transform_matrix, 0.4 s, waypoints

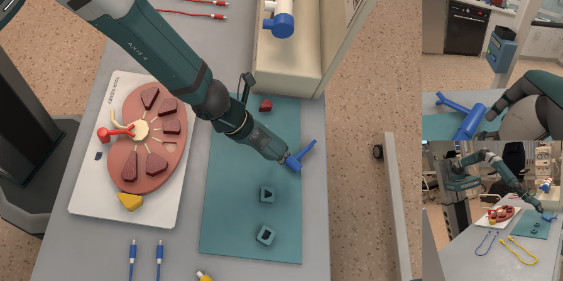R 796 140 927, 20 39 -90, 94 -34 6, 10, tips 15 29 125, 15 64 126, 6 44 75. Camera 779 -253 1664, -15 42 -90, 90 44 5
matrix: 0.281 0.939 0.197 0.796 0.858 -0.338 0.386 0.140 0.429 0.060 -0.901 0.927; gripper: 0.010; thumb: 0.015 0.029 0.125; index: 0.015 0.064 0.126; middle: 0.006 0.044 0.075

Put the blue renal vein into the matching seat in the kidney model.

matrix: 0.278 0.928 0.246 0.835 0.834 -0.360 0.417 0.153 0.476 0.090 -0.875 0.927; thumb: 0.016 0.029 0.125
